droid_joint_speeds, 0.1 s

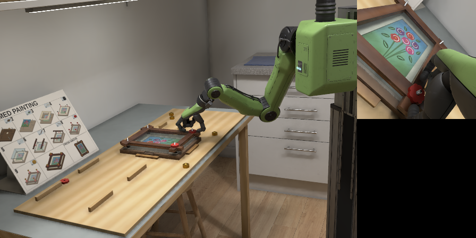R joints 6 24 121 -97 31, 464 -320 53, -6 -11 -99, 87 -49 0, 30, tips 15 16 107, 16 79 107, 6 44 71, -10 40 63. Torso joints 678. Base. Camera 817 1322 648, -17 -94 -30, -98 20 -7

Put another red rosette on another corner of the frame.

[0.00, 0.00, 0.00, 0.00, 0.00, 0.70, 0.006, 0.016, 0.006, 0.008, -0.027, -0.002, 0.000, 0.000, 0.000, 0.000, 0.000, 0.000, 0.000, 0.000, 0.000, 0.00]
